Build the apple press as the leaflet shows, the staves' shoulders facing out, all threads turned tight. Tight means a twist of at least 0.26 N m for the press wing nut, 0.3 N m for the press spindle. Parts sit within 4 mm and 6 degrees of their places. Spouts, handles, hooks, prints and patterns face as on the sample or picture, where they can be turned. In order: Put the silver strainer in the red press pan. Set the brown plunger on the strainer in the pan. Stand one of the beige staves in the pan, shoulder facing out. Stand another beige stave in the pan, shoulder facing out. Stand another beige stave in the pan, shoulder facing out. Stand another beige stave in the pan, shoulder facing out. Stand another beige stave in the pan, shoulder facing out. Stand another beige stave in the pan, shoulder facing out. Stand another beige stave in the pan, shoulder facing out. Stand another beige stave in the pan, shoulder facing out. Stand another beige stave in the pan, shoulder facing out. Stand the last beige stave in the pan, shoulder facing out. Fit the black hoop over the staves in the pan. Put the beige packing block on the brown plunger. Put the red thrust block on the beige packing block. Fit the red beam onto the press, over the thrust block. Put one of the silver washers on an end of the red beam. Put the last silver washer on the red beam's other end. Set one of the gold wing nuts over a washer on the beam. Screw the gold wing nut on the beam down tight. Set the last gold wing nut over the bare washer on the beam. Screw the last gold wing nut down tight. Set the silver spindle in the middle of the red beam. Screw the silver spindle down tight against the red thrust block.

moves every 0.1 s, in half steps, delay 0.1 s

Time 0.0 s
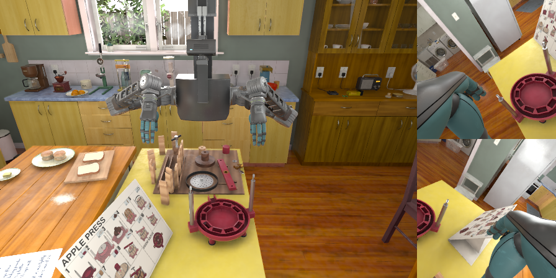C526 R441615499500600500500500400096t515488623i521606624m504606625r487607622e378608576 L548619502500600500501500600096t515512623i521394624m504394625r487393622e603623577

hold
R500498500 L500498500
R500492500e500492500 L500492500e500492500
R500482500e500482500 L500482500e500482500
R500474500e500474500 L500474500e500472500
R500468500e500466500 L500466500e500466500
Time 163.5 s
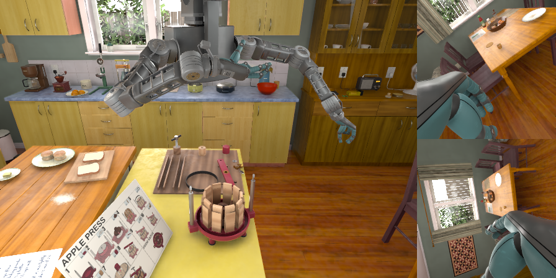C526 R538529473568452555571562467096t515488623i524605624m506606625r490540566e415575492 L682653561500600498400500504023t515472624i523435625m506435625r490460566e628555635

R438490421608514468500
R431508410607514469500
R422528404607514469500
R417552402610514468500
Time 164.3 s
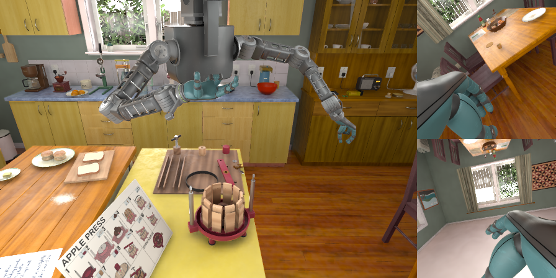C526 R503545432531441426595518525096t515488623i524605624m506606625r490540566e399591514 L682653561500600498400500504023t515472624i523435625m506435625r490460566e628554635

R417628463598516471500e457502552
R418632482594518472500e462504556
R420632497593520474500e465502554
R418626509593524476500
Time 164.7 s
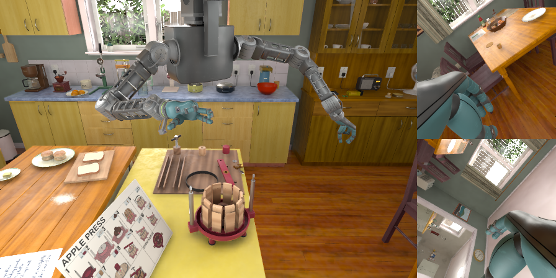C526 R484575424512502401598481512096t515488623i524605624m506606625r490540566e389592525 L682653562500600498400500504023t515472624i523435625m506435625r490460566e628555635

R420618522588526476500
R425606534584526479500e471492541
R434594547579526482500e476492539
R443582558572524484500e477488535
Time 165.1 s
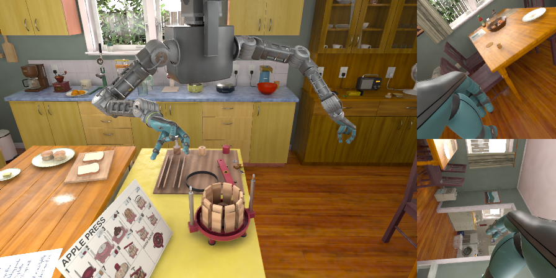C526 R467602431500561421592469476096t515488623i524605624m506606625r490540566e382591535 L682653562500600498400500504023t515472624i523435625m506435625r490460566e628555635

R449572564567520487500e478486531
R456560564562518489500e479486527
R464546564555516491500e482484524
R470538564550516494500e484484520
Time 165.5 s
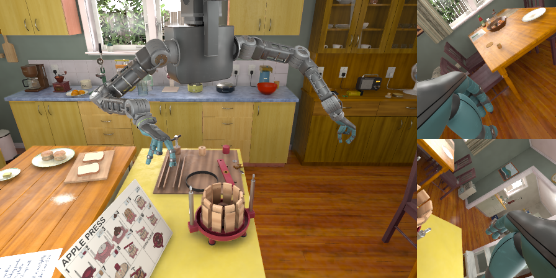C526 R456617446498591458583478449096t515488623i524605624m506606625r490540566e377588543 L682653562500600498400500504023t515472624i523435625m506435625r490460566e628555635

R474530559543514494500e487486517
R478522552537510496500e487488515
R482514545530508497500e490488512
R487510538525506499500
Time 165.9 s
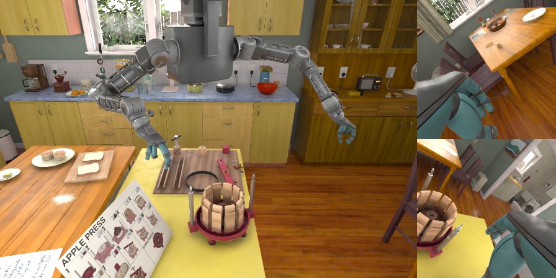C526 R451624460499599487577493437096t515488623i524605624m506606625r490540566e374585547 L682653562500600498400500504023t515472624i523435625m506435625r490460566e628555635

R489508528519504499500
R495504517511502499500
R498502508506502500500
hold
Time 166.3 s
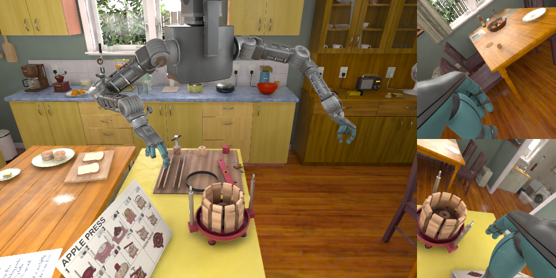C526 R449625466500600499575500434096t515488623i524605624m506606625r490540566e373584549 L682653562500600498400500504023t515472624i523435625m506435625r490460566e628555635

hold
hold
R503506505500498500500 L488504498501506502500t500511500i500489500m500489500
R506512508t500505501i500493501m500494500 L473512494505514504500t500523500i500477500m500477500
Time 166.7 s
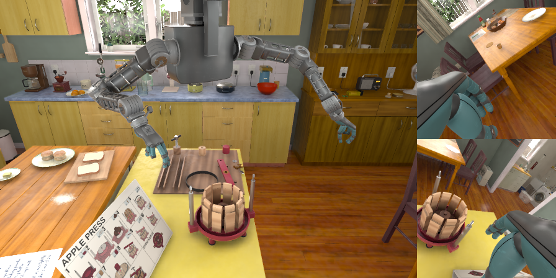C526 R449625466500600500575500434096t515488623i524605624m506606625r490540566e373584549 L682653561500600498400500505023t515473624i523434625m506434625r490460566e628555635

R511516514500496500500t500512501i500485501m500488500 L445522490512526508500t500521500i500479500m500479500
R512518514500494500500t500513501i500486501m500488500 L417532484517538511500
R515528519500492500500t500508500i500496500m500489500 L398538484519548514500
R520536525501492498500t500505500i500498500m500495500 L388542483518552516500
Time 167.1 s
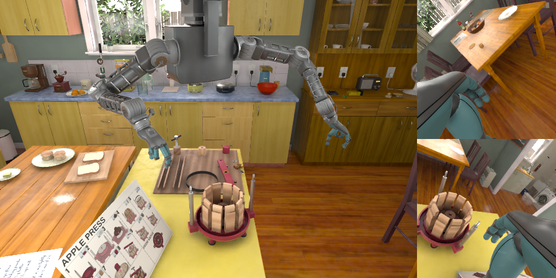C526 R452629468500600500578500437077t515500624i524591626m506594625r490540566e373584549 L668658559494599509404492526068t515495624i523412626m506411625r490460566e628555635

R524540530501490498500t500504500m500499500 L386540485518554516500
R524540530500490500500t500513501i499493500m500496500r500500498 L384540484518556516500
R524542530500488500500t500504500i500499500m500498500r501500500 L384536488517556513500e501508482
R526544533501488498500t500498500m500499500r500500501 L382536490515556513500e501510475
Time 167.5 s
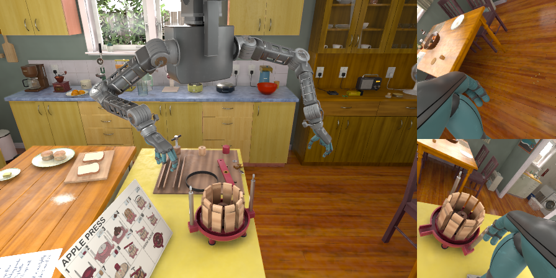C526 R457637475500600501582500443064t515509625i523587626m506589625r490540565e374586551 L643667557490596526424476560069t515496624i523411625m506411625r490460566e628558633

R526544533501490498500r500500501 L379534491512556514500e499516475
R528544533500490500500 L376534494512558514500e498520472
R528544533502488501500 L378532497511558514500e497522470
R526544533502488501500 L380530495509556513500e497520468
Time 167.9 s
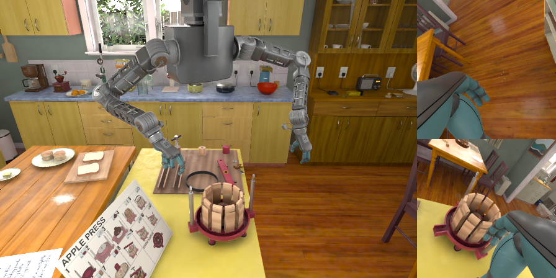C526 R462647482500600501587500450069t515505625i524589626m506589625r490540566e375588553 L617674556495592538458464583069t515496624i523411625m506411625r490460566e628561628

R526544531501488498500 L379528499506556514500
R528544533501488498500 L380526502504556514500
R528544533500488500500 L378524503502556513500
R526544533500488500500 L376524503502558513500e488528450
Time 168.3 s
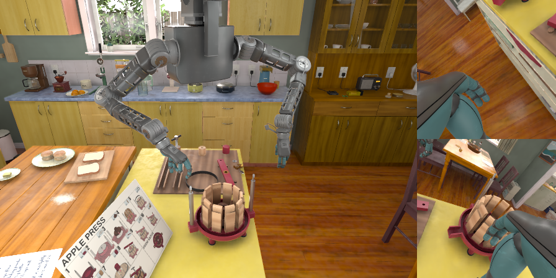C526 R468657489501600502591500458069t515505625i524589626m506589625r490540566e378591553 L591680556504591542500458591069t515496624i523411625m506411625r490460566e626567620

R528544533502488499500 L379522506500558513500e485528445
R528546533502488499500 L381520506498556512500e481530446
R529546536500488500500 L383518509496554513500e476532447
R528546533500488500500 L382516511496554513500
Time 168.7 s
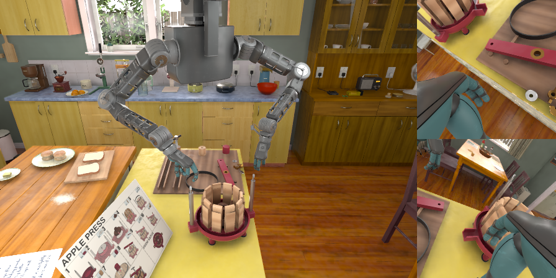C526 R474667497501600503594500466069t515505625i524589626m506589625r490540566e381595553 L565684558513592538541460582069t515496624i523411625m506411625r490460566e623573609

R528544533501490498500 L381516513493556515500
R526542533500490500500 L379514514492556514500
R525544535502488501500 L381514514492556514500
R526544531502488501500 L385512514489554516500e454528436
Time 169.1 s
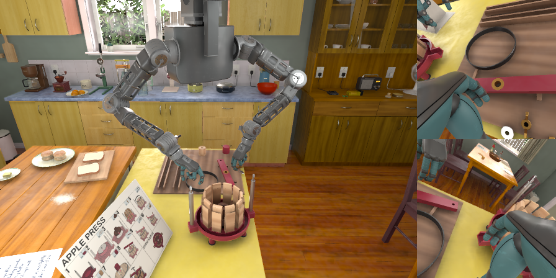C526 R480676504500600504597501474069t515505625i524589626m506589625r490540566e385599554 L540687560518595527575470559069t515496624i523411625m506411625r490460566e616580597

R524542530500488500500 L389512515489552517500
R526540533501490498500 L390512517487552517500
R524540530501490498500 L388512519485552516500
R524538526500490500500 L390512519484550518500
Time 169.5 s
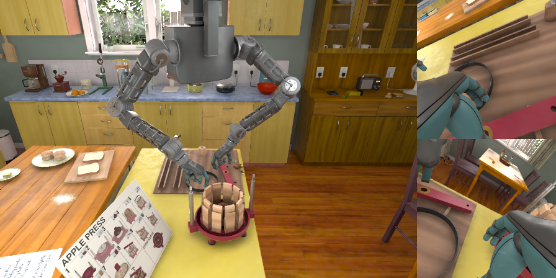C526 R485686511500600504598500482069t515505625i524589626m506589625r490540566e390603554 L515690563514598511595484527069t515496624i523411625m506411625r490460566e605587584

R518530522500492500500 L397512517484546518500
R514522517502494501500 L409512517485542516500
R509516513502496501500 L433510513490530512500e452518477
R508512509500498500500 L460506507494518507500e475518499
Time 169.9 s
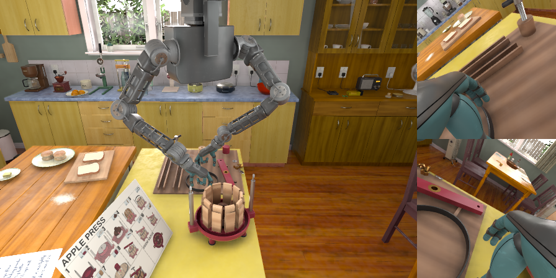C526 R489692515500600505599501488069t515505625i524589626m506589625r490540566e394606554 L493693566502600497600497495069t515496624i523411625m506411625r490460566e591591573

R506508508500498500500 L482502505497508503500e490512505
Le499504502
R501500498
hold
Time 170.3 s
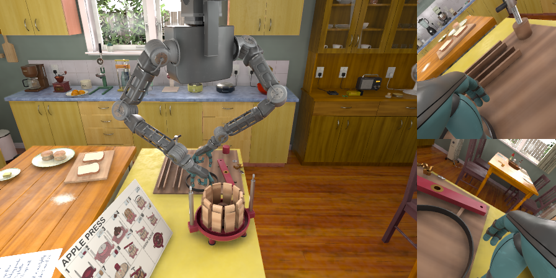C526 R490693516500600505599501489069t515505625i524589626m506589625r490540566e396607554 L490693567500600494599499489069t515496624i523411625m506411625r490460566e588594573

hold
R498508499 L501506496e497504503
R498520499 L500516494500502500500e493508504
R498534501 L500526494e487514509
R497540503 L500532494e486520512
